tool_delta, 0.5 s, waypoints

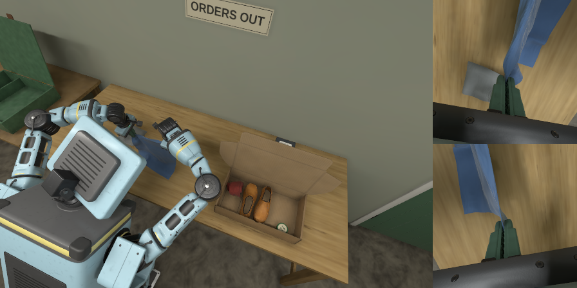R -168 870 638, -2 97 25, 35 -23 91, 2. L -395 892 724, 8 98 21, -35 22 -91, 3. Base. Camera 1071, 5 79 61, 100 -6 0

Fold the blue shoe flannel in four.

R495533540502500501498 L500468540498500500497 B500500500
